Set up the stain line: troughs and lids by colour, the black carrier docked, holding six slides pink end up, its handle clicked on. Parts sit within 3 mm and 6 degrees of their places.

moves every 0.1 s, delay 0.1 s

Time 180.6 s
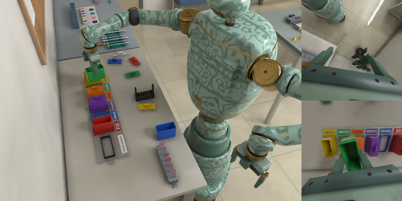C546 R424721520501600499545499411044e478666569 L590719370500600500554500416110e659642372

R488547513500509501500
R496538505
R500526501
R501513499
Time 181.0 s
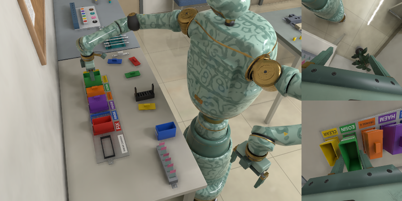C546 R418738527501600500530499405044e478672566 L590720370500600500554500416110e659642372

R501505500501500500500
hold
hold
R500499499
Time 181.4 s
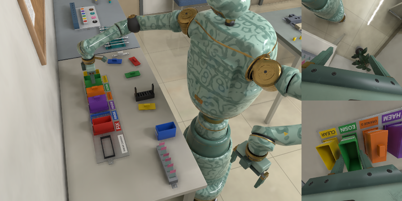C546 R418743528501600501530500405044e478674565 L590720370500600500554500416110e659642372

hold
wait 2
R501502499
R502505499499500501500
R501509499
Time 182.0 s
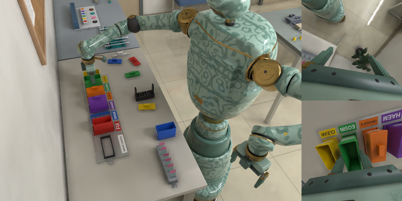C546 R418743527501600500530500405044e478674565 L590719370500600500554500416110e659642372

R500512500
R500511500
R501507500
R501503500
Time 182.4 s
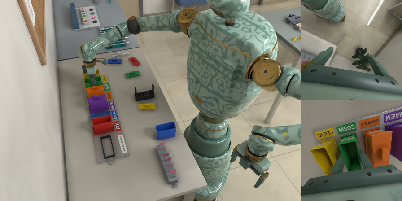C546 R418748527500600500530500405044e478676564 L590720370500600500554500416110e659642372

hold
hold
hold
R500499500500500500513
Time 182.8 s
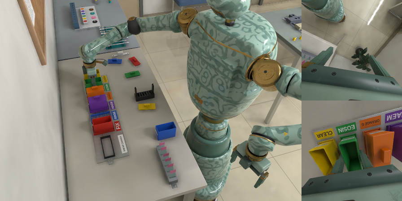C546 R418749527500600500530500405044e478677564 L590719370500600500554500416110e659642372

hold
hold
hold
R500496500
R500490500
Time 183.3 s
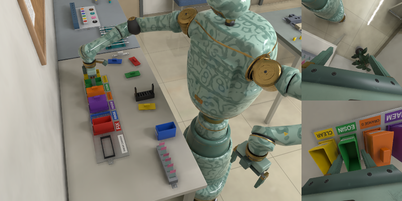C546 R418748527500600500530500405057e478677564 L591720370500600500554500416110e659642372

R502479501
R504468502
R516471510500499500476
R533485522
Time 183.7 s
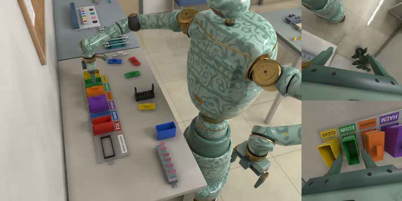C546 R419739527499600500530500405057e478673567 L590720370500600500554500416110e659642372

R547499531500499499500
R551507534500499499500
R552511534500498499500
R552512533
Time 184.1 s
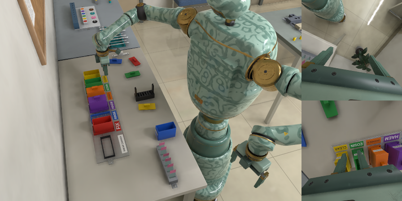C546 R438738540499600500532500405033e488667585 L591719370500600500554500416110e659642372

R552513533500499499500
R552514534500499499500
R549515532500498499500
R545516529
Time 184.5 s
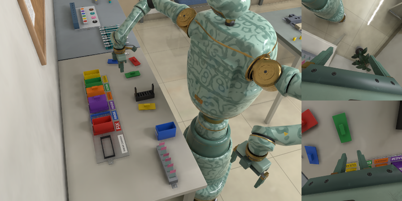C546 R459744554500600500534500406033e502656599 L591719370500600500554500416110e659642372

R535516522500499499500
R522513514
R511509507
hold
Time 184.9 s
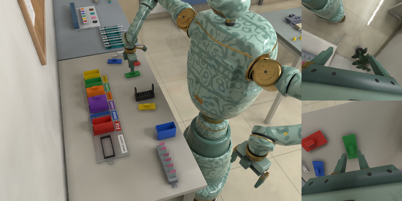C546 R472750562500600500535500406033e509649603 L591719370500600500554500416110e659642372

hold
R500500500
hold
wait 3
R500507499
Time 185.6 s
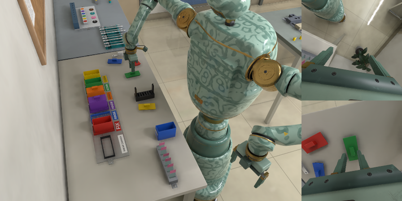C546 R472750562500600500535500406033e509648604 L591719370500600500554500416110e659642372

R501515499
R501519499501501499500
R500518500
R500511500500500500500
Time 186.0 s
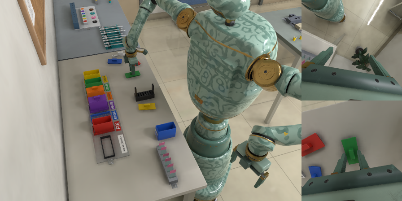C546 R472756562501600501534500406033e506652602 L591719370500600500554500416110e659642372

R501503500500500501476
hold
R500499500500500500500
hold
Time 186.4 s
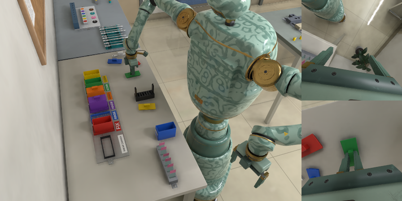C546 R473758562501600501534501406013e505653602 L591719370500600500554500416110e659642372

hold
R499494499
R495487497
R485479491
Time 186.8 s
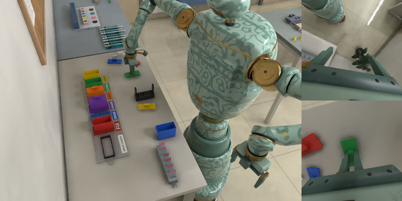C546 R472757562501600501534500406013e506653602 L591719370500600500554500416110e659642372

R475473484
R465471478500501500500
R459472474
R455475471500501500500
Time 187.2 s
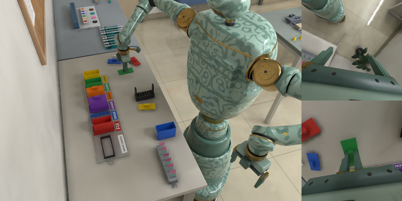C546 R460746554501600501533500406013e504654601 L591719370500600500554500416110e659642372

R454476470500501500500
R453477470e471519472
R454479471500501501500
R453480470
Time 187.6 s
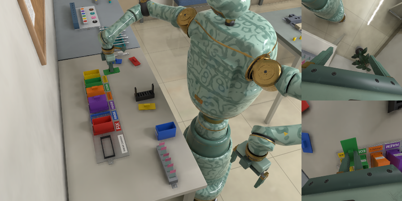C546 R441736542501600500532500405013e493663591 L590719370500600500554500416110e659642372

R454486470500501501500
R457496472
R464506477500501501500
R477512486
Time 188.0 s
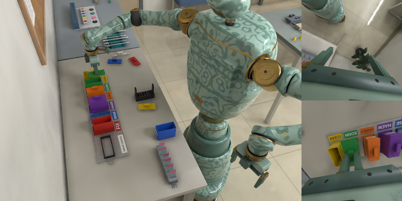C546 R424732531501600500531500405013e481669574 L590720370500600500554500416110e659642372

R490513495
R498510500
hold
hold
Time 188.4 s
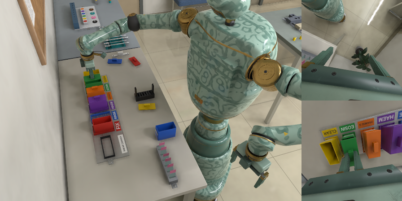C546 R418736527500600500531500405013e478672566 L591719370500600500554500416110e659642372

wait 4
R501502502501501500500
R501505503
R501510502
R500512501
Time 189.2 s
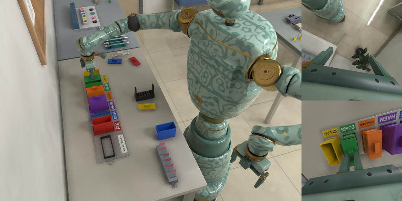C546 R418737527500600501530501405013e478673566 L591720370500600500554500416110e659642372

R500511500
R500507500
R501504500
hold
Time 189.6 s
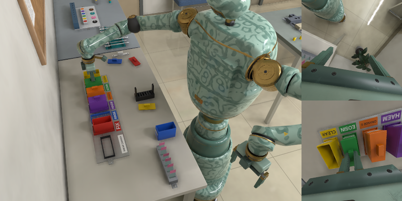C546 R418742527500600501530501405013e478675565 L590720370500600500554500416110e659642372

hold
R500501500
R500500500
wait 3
R500500500500500500511
hold
hold
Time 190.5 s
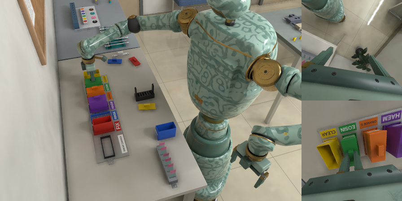C546 R418742527500600501530501405021e478675565 L591720370500600500554500416110e659642372

hold
R501499501
R501494501
R501487501500501500508
R508481510499506500500
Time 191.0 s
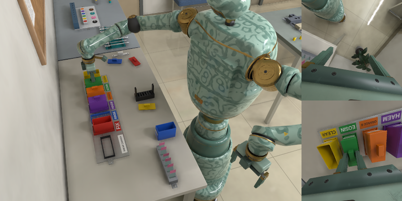C546 R418741527500600501530501405024e478674566 L590720370500600500554500416110e659642372

R519478523499513500500
R529485537500520500500
R537497546500525499500
R541507550500527499500
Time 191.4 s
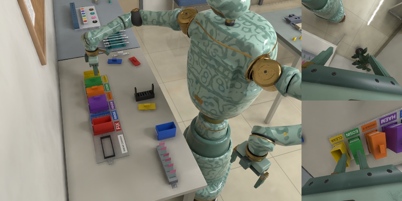C546 R423734534500600500518500402032e483669578 L590720370500600500554500416110e659642372

R541510550499528499500
R541512550499528499500
R541512550500528499500
R541512550500527500500
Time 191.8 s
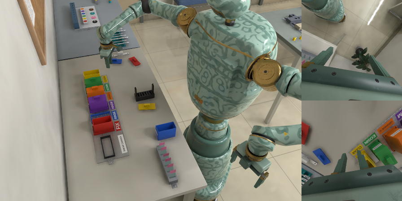C546 R441737557500600500474500403032e497659596 L591720370500600500554500416110e659642372

R540512549500527500500
R540513549500527499500e530473515
R540513549500527499500e528478512
R537514546499525500500
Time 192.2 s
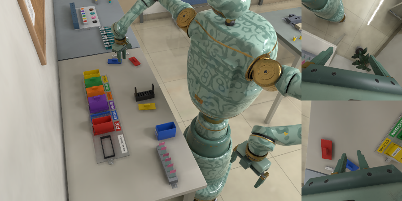C546 R458743577500600500439500421032e511647604 L591720370500600500554500416110e659642372

R534515542500523500500
R525515530500517500500
R515513517500509500500
R507508508500504499500
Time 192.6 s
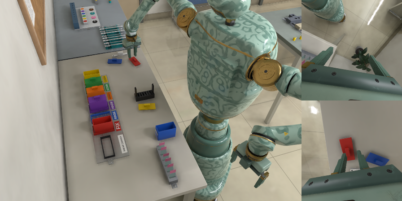C546 R472749594500600500416500445032e519640607 L591719370500600500554500416110e659642372

hold
hold
hold
hold
R500500500
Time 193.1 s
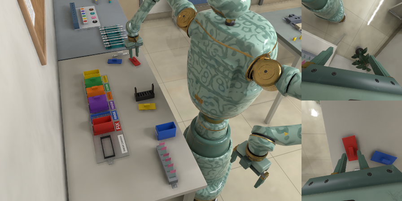C546 R474751596501600500415500448032e518640607 L591719370500600500554500416110e659642372

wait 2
R501507499500500501500
R501513499
R501517499
R500516500
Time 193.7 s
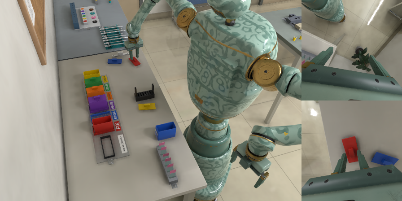C546 R474754596500600499415500448032e517642607 L591720370500600500554500416110e659642372

R500509500
R501503500500500500477
hold
hold
